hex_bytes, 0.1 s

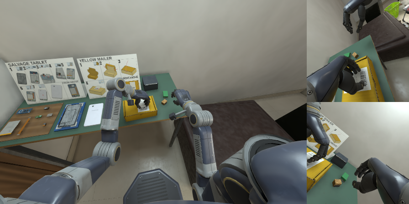R 126 462 419, -13 82 56, -19 -58 79, 16, tips 15 31 125, 20 62 126, 4 63 125, -13 63 122, -28 64 109. L -67 521 411, 0 100 0, -88 0 -47, 30, tips 15 -24 124, 21 -69 125, 4 -69 125, -13 -70 122, -28 -72 109. Base. Camera 616, 0 76 65, 100 0 0

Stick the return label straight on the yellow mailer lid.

7FC802802800800800D5580080080080080080080080080080080080080080080080480384E800800800AF4800800800800800800800800800800800800800800800800800800
